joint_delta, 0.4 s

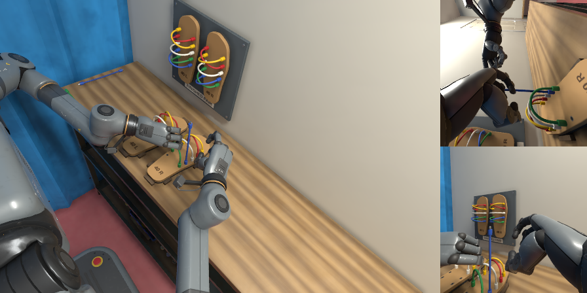R joints 12 68 -34 129 6 -8 93, 528 -75 185, 26 78 -57, 83 13 55, 15, tips 17 25 108, 26 68 109, 6 44 75, -13 40 67. L joints 33 66 -65 135 -21 -39 33, 508 37 130, 82 -1 -57, -22 92 -33, 8, tips 17 -29 107, 26 -64 109, 6 -44 75, -13 -41 66. Torso joints 619. Base. Camera 166 -424 779, 51 42 -75, 75 -64 15

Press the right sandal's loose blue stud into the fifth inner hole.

R409301544533521385619499t500500500i500500500m500500500r500500500 L366676750414516910586499t500501500i500500500m500500501r500500500 B500500500
